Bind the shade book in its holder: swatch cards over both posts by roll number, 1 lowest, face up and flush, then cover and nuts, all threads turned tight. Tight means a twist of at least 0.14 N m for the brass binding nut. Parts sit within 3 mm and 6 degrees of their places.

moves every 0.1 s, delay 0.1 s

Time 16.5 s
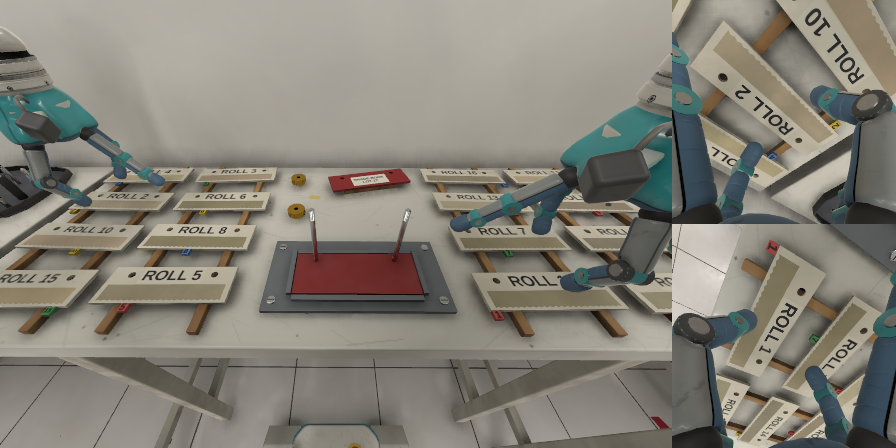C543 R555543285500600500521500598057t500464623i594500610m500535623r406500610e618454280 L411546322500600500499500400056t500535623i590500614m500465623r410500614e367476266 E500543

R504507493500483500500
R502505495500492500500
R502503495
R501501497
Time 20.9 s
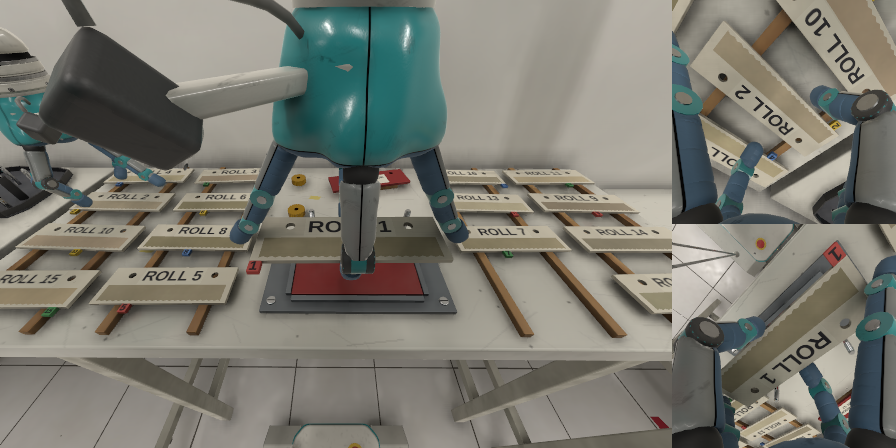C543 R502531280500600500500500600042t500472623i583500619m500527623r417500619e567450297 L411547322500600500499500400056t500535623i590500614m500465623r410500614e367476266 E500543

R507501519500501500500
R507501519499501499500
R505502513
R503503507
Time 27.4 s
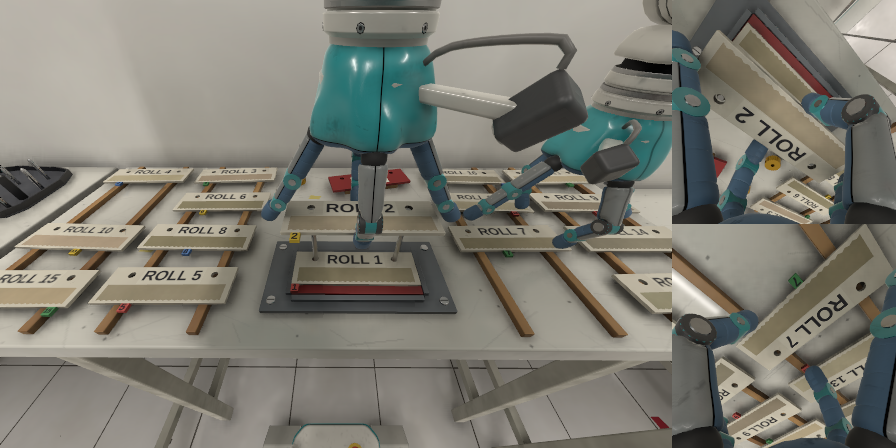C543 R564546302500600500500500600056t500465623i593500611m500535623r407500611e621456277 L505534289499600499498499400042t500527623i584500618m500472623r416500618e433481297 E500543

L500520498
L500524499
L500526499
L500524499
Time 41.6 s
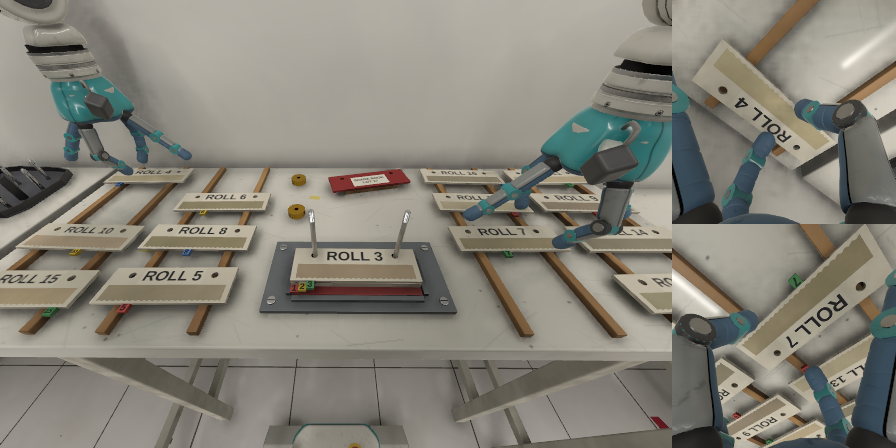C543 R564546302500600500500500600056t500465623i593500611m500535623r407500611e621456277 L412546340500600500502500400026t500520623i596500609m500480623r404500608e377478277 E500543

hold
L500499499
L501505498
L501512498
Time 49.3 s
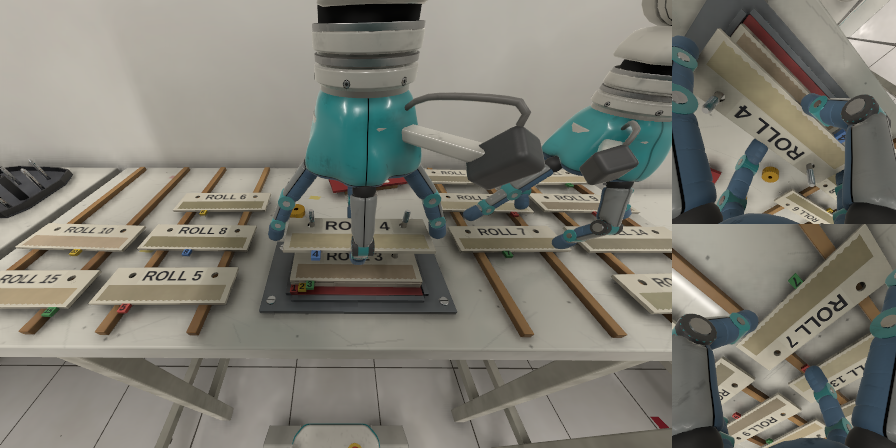C543 R564546302500600500500500600056t500465623i593500611m500535623r407500611e621456277 L505540288502600499499499400042t500527623i579500620m500472623r421500620e431483297 E500543

L500522499
L500517499
L500511500
L500506499
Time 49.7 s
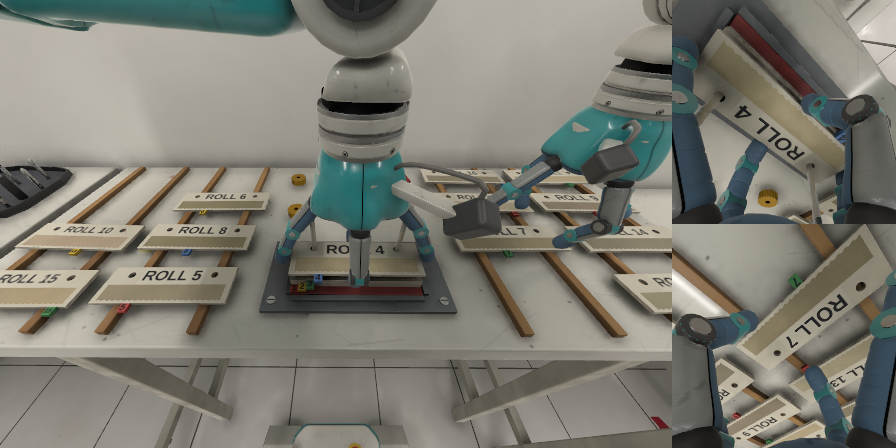C543 R564546302500600500500500600056t500465623i593500611m500535623r407500611e621456277 L505548288502600499499499400042t500527623i579500620m500472623r421500620e432489295 E500543

Lt500495499m500507498
Lt500498500m500502500
L500497499t500501500m500499500
L500490500t500502500m500498500
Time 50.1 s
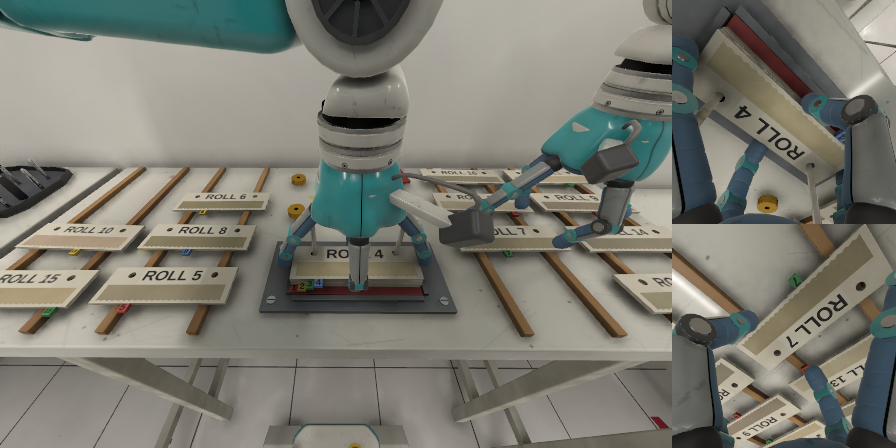C543 R564546302500600500500500600056t500465623i593500611m500535623r407500611e621456277 L505550288502600499499499400043t500527624i579500620m500471623r421500620e432490295 E500543

L500481500t500503500m500497500
L500469499t500504500m500496500
L498459499t500506500i508500495m500496500r492500495
L488457499500499500500i510500494r488500492
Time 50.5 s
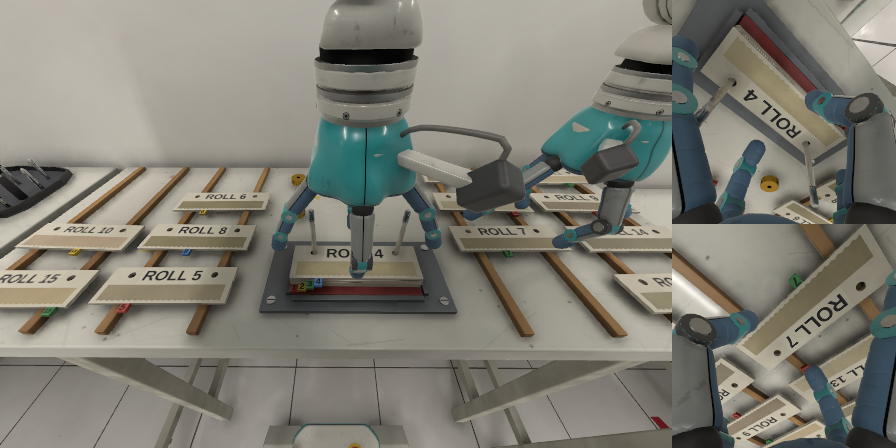C543 R564546302500600500500500600056t500465623i593500611m500535623r407500611e621456277 L505543288502600499499499400049t500530624i579500620m500468623r421500620e431486296 E500543

L476462497i510500494r487500491
L462476496500499501500i508500495r490500493
L453490495i507500495
L448497495i505500496r497500497
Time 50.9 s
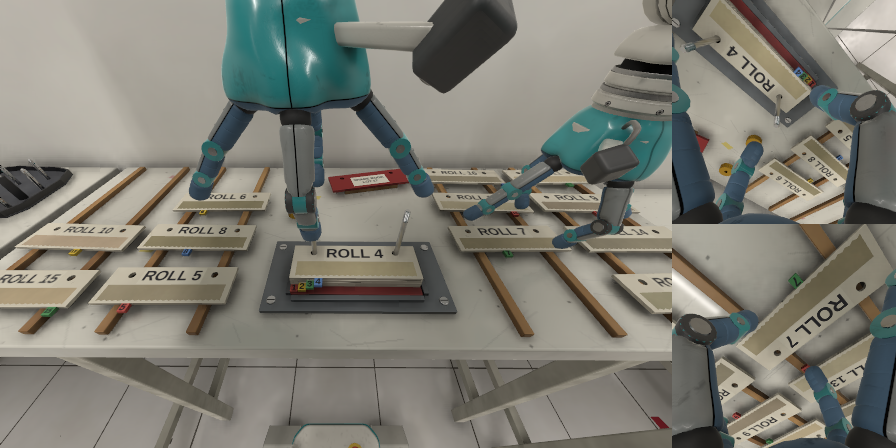C543 R564546302500600500500500600056t500465623i593500611m500535623r407500611e621456277 L492527287501600500500500400056t500535624i592500612m500465623r406500610e422477297 E500543

L448499495i503500497
L448501495500500501500i502500498r499500499
L450505495
L455517495500499501500
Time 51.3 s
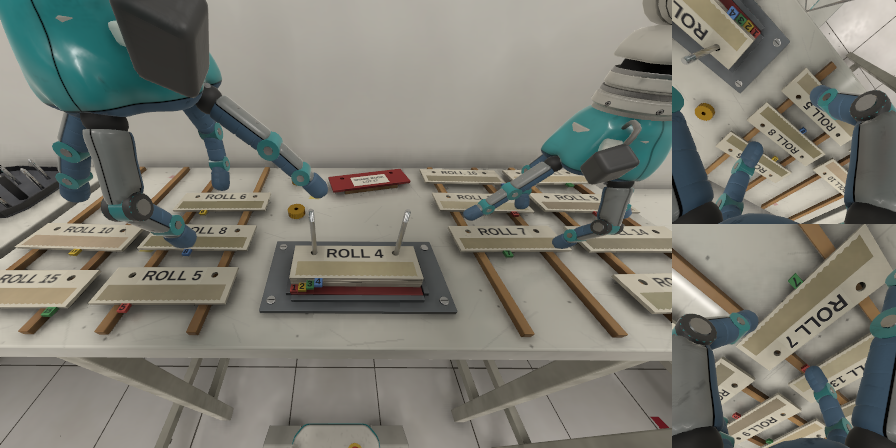C543 R564546302500600500500500600056t500465623i593500611m500535623r407500611e621456277 L469528286501600500500500400056t500535624i595500609m500465623r404500609e399476292 E500543

L463529496
L474533497
L483531498
L490523499
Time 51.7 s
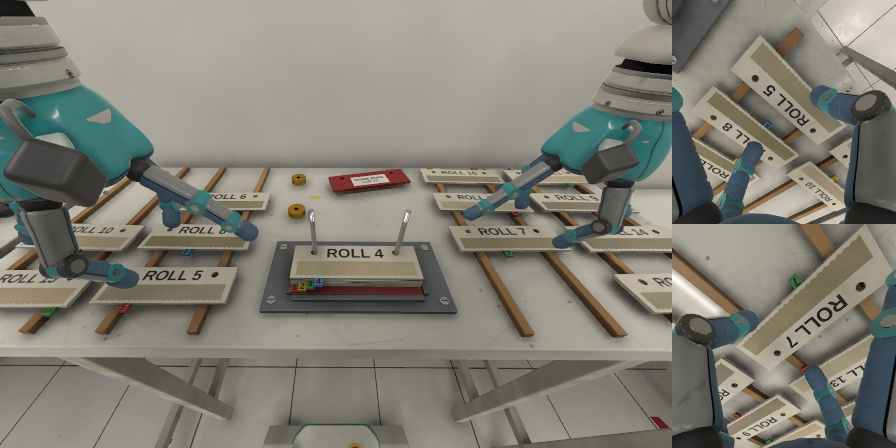C543 R564546302500600500500500600056t500465623i593500611m500535623r407500611e621456277 L456539285501600500501500400056t500535624i596500609m500465623r404500608e383480282 E500543

L494515499
L498507499
hold
hold
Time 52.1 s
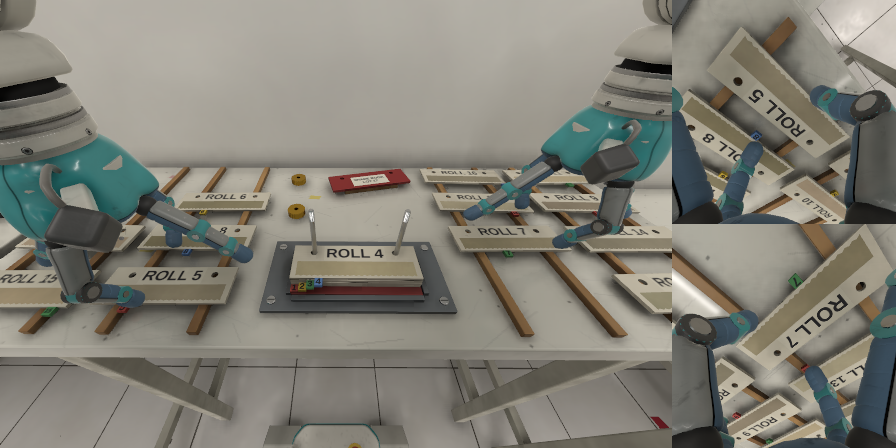C543 R564546302500600500500500600056t500465623i593500611m500535623r407500611e621456277 L453546285500600500501500400056t500535624i596500609m500465623r404500608e381484279 E500543

hold
L499503499
L498508499501501501500
L498512499
L498514499500501500500
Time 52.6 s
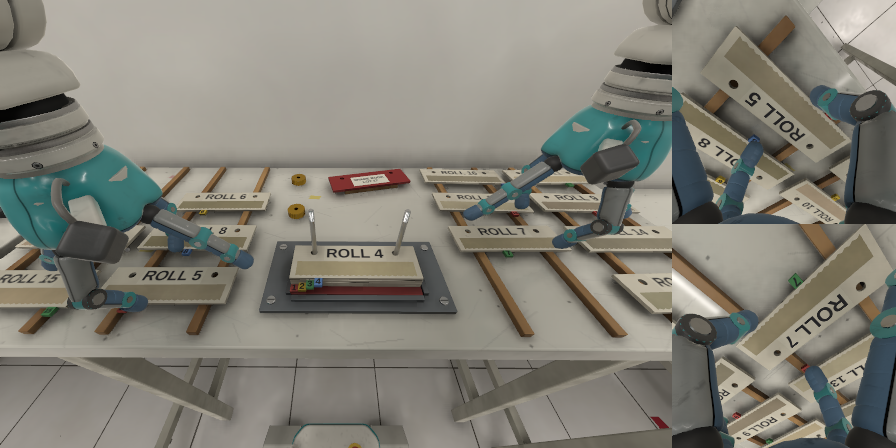C543 R564546302500600500500500600056t500465623i593500611m500535623r407500611e621456277 L452548284500600500500500400056t500535624i596500609m500465623r404500608e381485279 E500543

L499512499
L500508499t500495500m500505500
L500504499t500494500
L500501499t500494500m500505500
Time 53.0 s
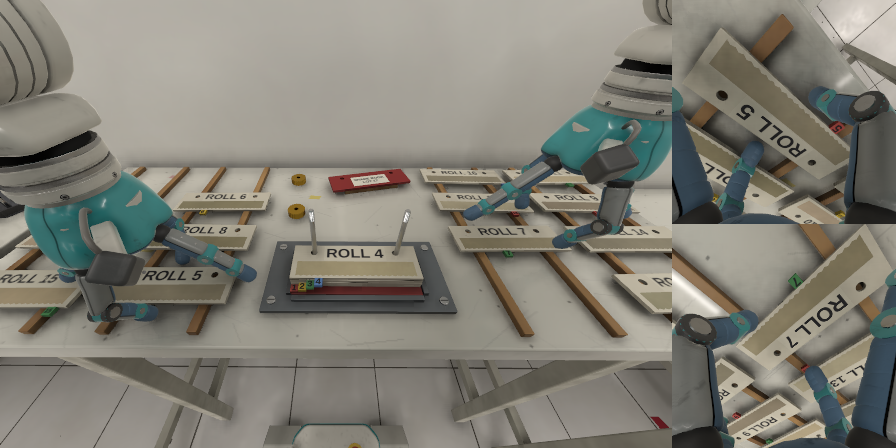C543 R564546302500600500500500600056t500465623i593500611m500535623r407500611e621456277 L452554284500600500499500400054t500534624i596500609m500466623r404500608e381488278 E500543

Lt500494500m500505500
L500497499m500505500
L500490499t500496498i500500501m500505498r501500501
L501480499t500494497i496500504m500510496r504500503
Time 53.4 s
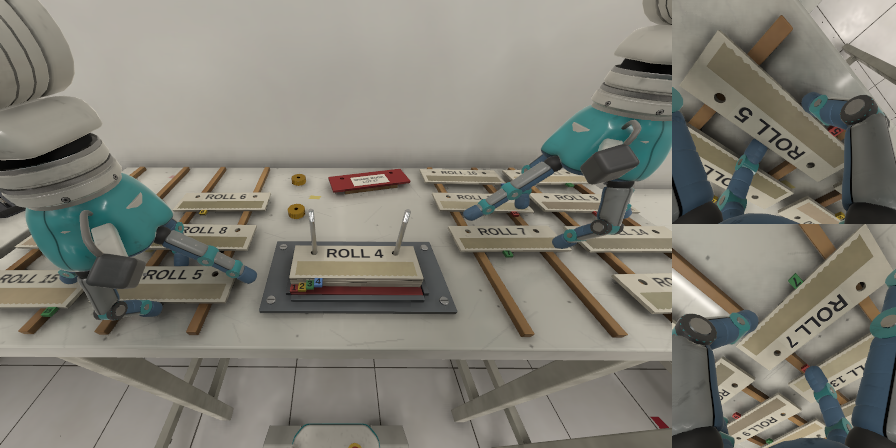C543 R564546302500600500500500600056t500465623i593500611m500535623r407500611e621456277 L452554284500600500499500400043t500527624i596500609m500471624r404500608e381488278 E500543

L506466499r505500504
L512456499t500493498i493500505r505500504
L520452499i495500504m500509498r505500504
L528454498i496500503r505500504
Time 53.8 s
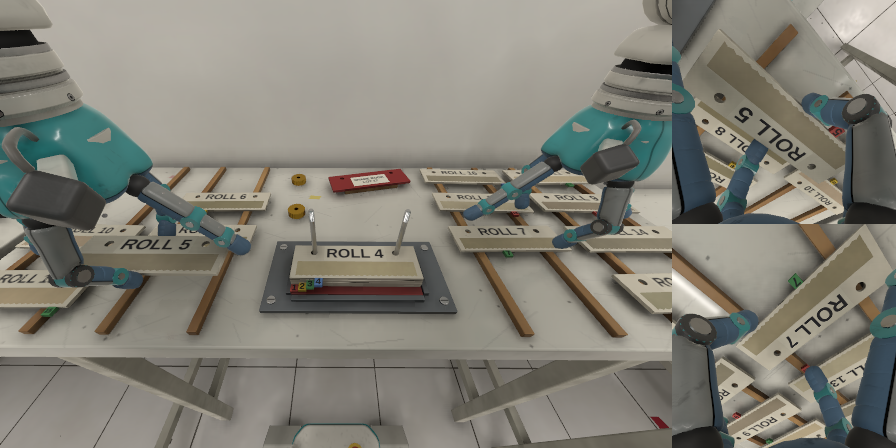C543 R564546302500600500500500600056t500465623i593500611m500535623r407500611e621456277 L454541284500600500499500400042t500527623i591500613m500472623r408500612e382482281 E500543

L540469497i494500504r506500504
L550484497i496500502r506500504
L555494497i497500502m500510497r506500503
L555498496i497500502r506500503
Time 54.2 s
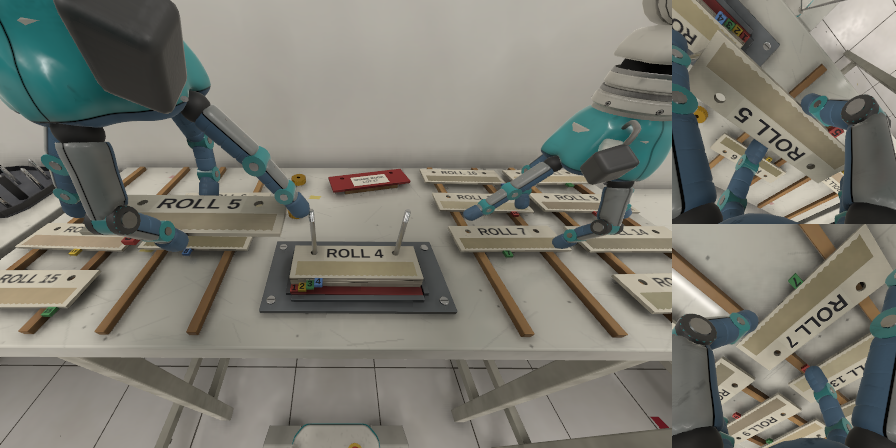C543 R564546302500600500500500600056t500465623i593500611m500535623r407500611e621456277 L474527283500600500499500400042t500527623i585500617m500472623r416500617e399477292 E500543

L555499496i496500502
L553499497500501499500
L548501497
L539504497i498500501r501500501
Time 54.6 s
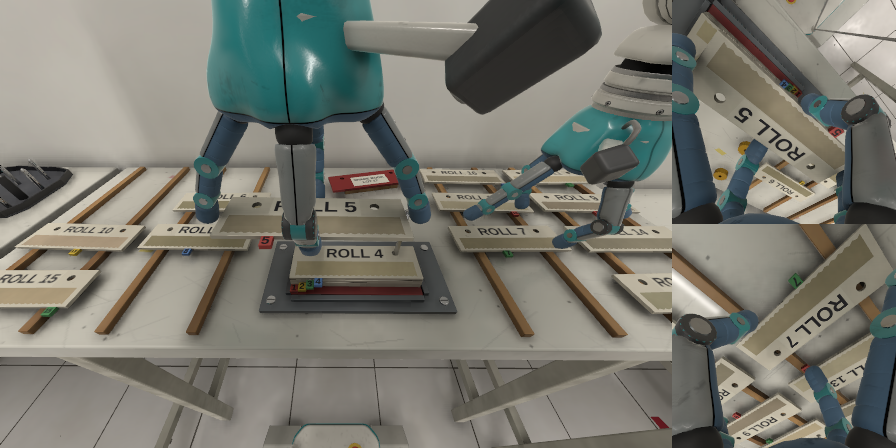C543 R564546302500600500500500600056t500465623i593500611m500535623r407500611e621456277 L495527282500600500499500400042t500527623i581500619m500472623r420500619e425478298 E500543

L526506498
L515507499
L507504499
hold
